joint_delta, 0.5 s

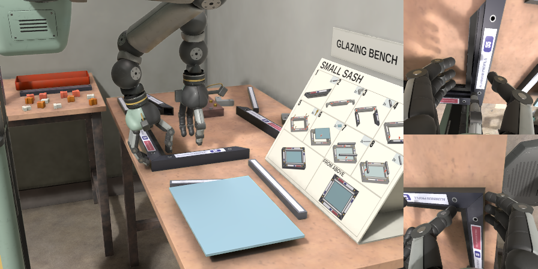R joints 87 4 -130 128 -68 -40 34, 320 -77 42, 28 -1 -96, -96 1 -28, 49, tips 0 -34 145, 23 33 147, 0 32 146, -23 33 146. L joints 92 -3 -118 91 -62 1 -86, 437 -63 76, 0 0 -100, -1 -100 0, 57, tips 0 39 145, 23 -35 147, 0 -35 147, -23 -35 147. Torso joints 806. Base. Camera 84 -1267 548, 28 89 -35, 95 -30 -1

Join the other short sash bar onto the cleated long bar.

R520501516517486520514501t500499500i500501500m500501500r500500500 L530687468694514434481493t500495500i500502500m500502500r500502500 B500500500
